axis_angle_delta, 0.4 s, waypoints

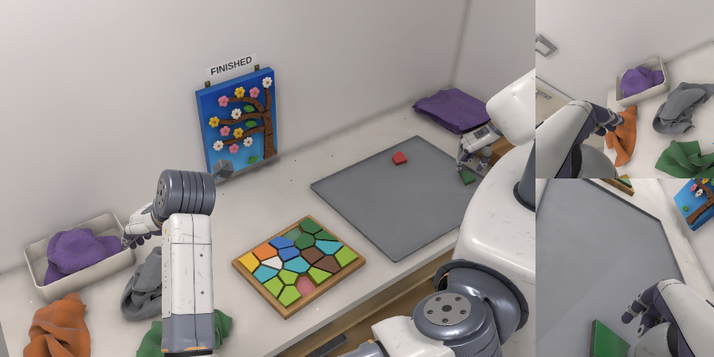R 300 -655 48, 0 0 -100, 76 65 0, 28, tips 15 17 124, 15 76 125, 6 44 74, -10 40 66, -21 39 60. L 564 284 358, 0 0 -100, -100 0 0, 96, tips 15 12 123, 21 -106 124, 4 -106 125, -12 -107 122, -28 -104 102. Base. Camera 13 650 1028, 49 -59 -63, -79 -61 -5

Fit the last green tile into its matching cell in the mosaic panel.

right position: -0.1 -0.2 -2.6; rotation: 0.02 0.09 1.00 2.0; gripper: 2.7; thumb: 0.0 0.0 0.0; index: 0.0 0.0 0.0; middle: 0.0 0.0 0.0; ring: 0.0 0.0 0.0; little: -0.1 0.0 0.0
left position: 0.0 0.0 0.0
base: 0.0 0.0 0.0
